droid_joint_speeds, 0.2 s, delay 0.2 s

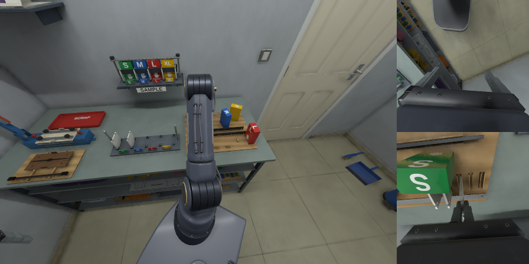R joints 48 33 -18 72 4 38 -8, 345 -729 124, 18 -29 -94, 84 54 0, 5. L joints -15 12 2 98 -20 77 23, 409 175 302, 0 0 -100, 0 100 0, 110. Torso joints 566. Base. Head -63 49. Camera 7 -72 737, 29 -59 -75, -89 -45 0

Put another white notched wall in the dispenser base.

[-0.60, 0.03, -0.22, 0.16, -0.25, -0.13, 0.59, 1.00, 0.00, 0.00, 0.00, 0.00, 0.00, 0.00, 0.00, 0.00, 0.000, 0.000, 0.000, 0.00, 0.00, 0.00]
